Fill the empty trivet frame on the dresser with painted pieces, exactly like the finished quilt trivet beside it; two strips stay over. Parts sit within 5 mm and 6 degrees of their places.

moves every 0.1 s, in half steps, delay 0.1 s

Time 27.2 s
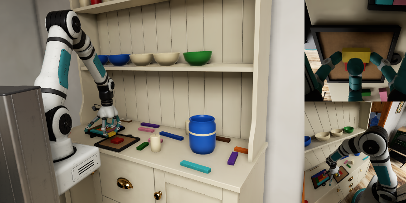C514 R438614554496600502600503504101t500381627i612463629m520528647r513483593l470491647e424483478

R501504497501500502500
hold
hold
hold
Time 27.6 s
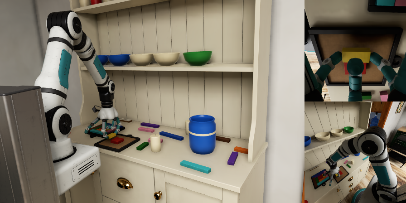C514 R438615555496600503600504503101t500381627i612463629m520528647r513483593l470491647e424483480

hold
R502498496
R504498495
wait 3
R502502496
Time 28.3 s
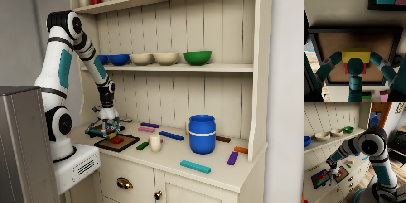C514 R438615554496600503600504504101t500381627i612463629m520528647r513483593l470491647e424483479

R501508495500498500500
R501514495
R501516497
R502514496
